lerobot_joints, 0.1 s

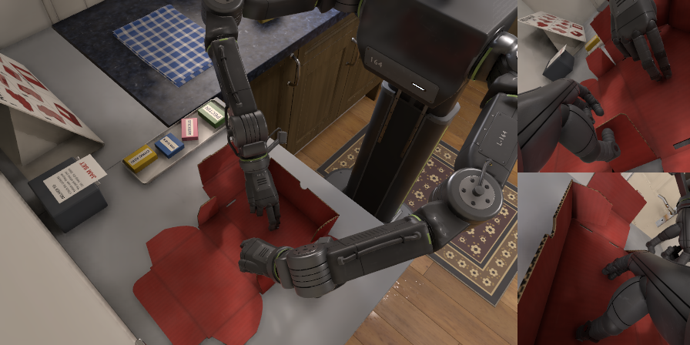R joints 93 34 -114 98 89 -30 0, 520 -34 14, 2 1 -100, 43 90 2, 77, tips 14 -4 104, 20 86 105, 6 86 105, -8 34 56, -18 33 50. L joints 78 18 -81 46 116 -64 -65, 636 54 43, 0 -9 -100, -13 99 -9, 11, tips 14 -22 89, 15 -55 89, 5 -36 58, -9 -34 52, -18 -33 47. Torso joints 748. Base. Camera 886 275 841, -42 -39 -82, -70 71 2
{"right_j1.pos": 92.8, "right_j2.pos": 33.6, "right_j3.pos": -113.8, "right_j4.pos": 97.8, "right_j5.pos": 88.7, "right_j6.pos": -29.5, "right_j7.pos": -0.1, "right_grip.pos": 96, "right_thumb_x.pos": 14.1, "right_thumb_y.pos": -3.7, "right_thumb_z.pos": 104.0, "right_index_x.pos": 19.9, "right_index_y.pos": 86.0, "right_index_z.pos": 105.0, "right_middle_x.pos": 5.8, "right_middle_y.pos": 86.5, "right_middle_z.pos": 105.4, "right_ring_x.pos": -8.4, "right_ring_y.pos": 33.8, "right_ring_z.pos": 55.7, "right_little_x.pos": -18.2, "right_little_y.pos": 33.4, "right_little_z.pos": 50.1, "left_j1.pos": 77.6, "left_j2.pos": 17.7, "left_j3.pos": -80.7, "left_j4.pos": 45.9, "left_j5.pos": 115.8, "left_j6.pos": -64.3, "left_j7.pos": -65.3, "left_grip.pos": 14, "left_thumb_x.pos": 14.1, "left_thumb_y.pos": -22.2, "left_thumb_z.pos": 89.2, "left_index_x.pos": 14.9, "left_index_y.pos": -55.1, "left_index_z.pos": 89.2, "left_middle_x.pos": 5.4, "left_middle_y.pos": -36.5, "left_middle_z.pos": 58.3, "left_ring_x.pos": -8.6, "left_ring_y.pos": -33.8, "left_ring_z.pos": 52.1, "left_little_x.pos": -17.6, "left_little_y.pos": -33.1, "left_little_z.pos": 47.1, "t1.pos": 748.5, "forward.pos": 0.0, "left.pos": 0.0, "turn_left.pos": 0.0}

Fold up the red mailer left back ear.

{"right_j1.pos": 91.9, "right_j2.pos": 32.9, "right_j3.pos": -114.2, "right_j4.pos": 96.7, "right_j5.pos": 89.4, "right_j6.pos": -29.8, "right_j7.pos": -1.2, "right_grip.pos": 96, "right_thumb_x.pos": 14.9, "right_thumb_y.pos": -3.1, "right_thumb_z.pos": 103.5, "right_index_x.pos": 20.2, "right_index_y.pos": 86.2, "right_index_z.pos": 105.0, "right_middle_x.pos": 6.8, "right_middle_y.pos": 86.4, "right_middle_z.pos": 106.1, "right_ring_x.pos": -8.5, "right_ring_y.pos": 33.8, "right_ring_z.pos": 56.3, "right_little_x.pos": -18.0, "right_little_y.pos": 33.4, "right_little_z.pos": 50.2, "left_j1.pos": 76.7, "left_j2.pos": 11.6, "left_j3.pos": -80.5, "left_j4.pos": 37.4, "left_j5.pos": 115.4, "left_j6.pos": -66.0, "left_j7.pos": -70.6, "left_grip.pos": 9, "left_thumb_x.pos": 14.2, "left_thumb_y.pos": -25.4, "left_thumb_z.pos": 88.7, "left_index_x.pos": 14.9, "left_index_y.pos": -54.1, "left_index_z.pos": 89.7, "left_middle_x.pos": 5.4, "left_middle_y.pos": -36.5, "left_middle_z.pos": 57.6, "left_ring_x.pos": -8.6, "left_ring_y.pos": -34.8, "left_ring_z.pos": 50.6, "left_little_x.pos": -17.4, "left_little_y.pos": -33.5, "left_little_z.pos": 46.4, "t1.pos": 747.6, "forward.pos": 0.0, "left.pos": 0.0, "turn_left.pos": 0.0}
